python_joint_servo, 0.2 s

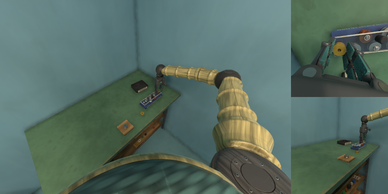R joints 76 52 84 76 86 72 -154, 835 -454 72, 0 0 -100, 2 100 0, 31. Torso joints 845. Base. Camera 124 -31 844, 63 -26 -73, -37 -93 0
arm.servo_j([1.334, 0.913, 1.463, 1.324, 1.499, 1.249, -2.686])
arm.gripper.move(0.031)
torso.move(0.845)
base.move(0.000, 0.000, 0.000)

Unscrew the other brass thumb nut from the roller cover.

arm.servo_j([1.333, 0.913, 1.463, 1.324, 1.500, 1.249, -2.686])
arm.gripper.move(0.041)
